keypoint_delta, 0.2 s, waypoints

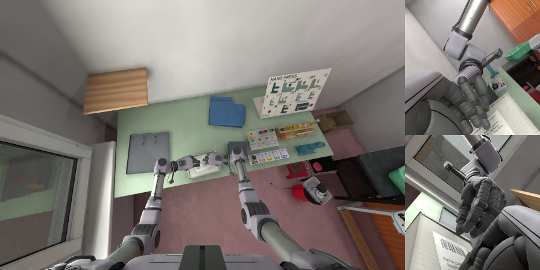R 23 907 154, -54 84 5, -84 -54 8, 0, tips 21 44 80, 20 46 124, 5 44 75, -11 40 66, -27 37 60. L -40 882 133, 52 84 14, -81 54 -22, 14, tips 15 -32 124, 22 -62 125, 5 -62 126, -11 -40 66, -27 -38 59. Base. Head 0 69. Camera 985, 0 93 36, 100 0 0

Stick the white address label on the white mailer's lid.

R499489500t500500500i500503501m500499500r500500500l500500500 L500500500497503499504498501t500501500i499501500m500500500r500500500l500500500 B500500500
